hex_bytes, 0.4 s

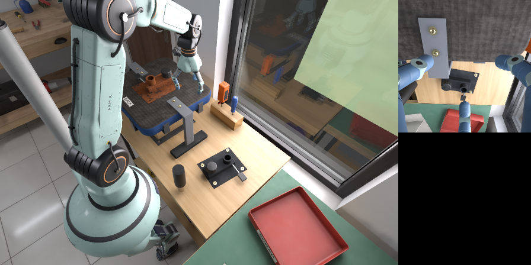R -35 579 707, 1 100 -1, 98 0 21, 92, tips 0 -54 147, 46 27 147, -46 27 147. Base. Camera 916, 0 79 61, 100 0 0

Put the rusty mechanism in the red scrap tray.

B3D50D7C3800805EA85A5800800800800800800800800800800800800
